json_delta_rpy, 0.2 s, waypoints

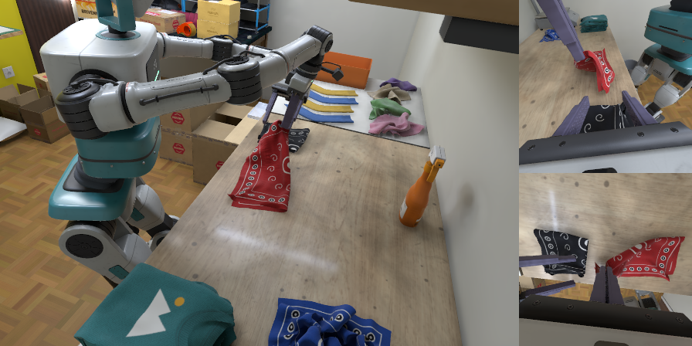R 521 19 999, -18 9 -98, -45 -90 0, 3. L 517 132 939, -40 -71 -57, -89 45 7, 76. Base. Camera 293 -884 1466, 14 80 -58, 99 -11 9

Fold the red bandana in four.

{"right": {"position": {"x": 0.1, "y": -0.3, "z": 0.4}, "rotation": {"roll": 0.1, "pitch": 0.0, "yaw": 0.1}, "grip": 0.01}, "left": {"position": {"x": -0.4, "y": 1.1, "z": 0.2}, "rotation": {"roll": 0.0, "pitch": 0.1, "yaw": 0.1}}, "base": {"forward": 0.0, "left": -0.1, "turn_left": 0.0}}
